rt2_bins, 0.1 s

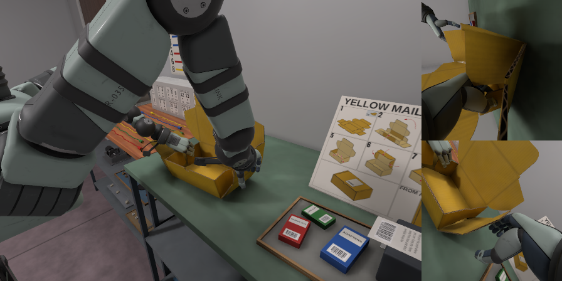R 488 -218 961, 21 9 -97, 89 41 23, 51, tips 12 7 104, 16 70 105, 4 71 105, -10 71 102. L 536 105 893, 69 7 -72, -16 99 -6, 0, tips 5 -35 103, 14 -43 104, 5 -38 52, -8 -36 47. Base. Camera 79 -575 1317, 58 70 -41, 75 -66 -6

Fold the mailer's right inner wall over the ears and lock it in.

0 126 135 128 129 125 125 94 128 128 128 128 128 128 128 128 128 128 128 128 128 128 128 128 128 128 253 128 128 128 128 128 128 128 128 128 128 128 128 128 128 128
